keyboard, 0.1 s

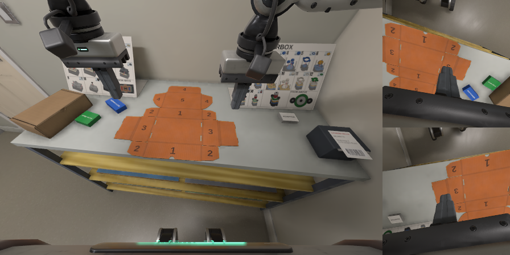R 118 219 267, 0 100 0, -100 0 3, 0. L -188 189 272, 1 100 0, -100 1 3, 0. Base. Head 0 50. Camera 1321, 0 77 64, 100 0 0

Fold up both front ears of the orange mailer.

R> d2 f19 s1 e1 L> a10 f22 w2
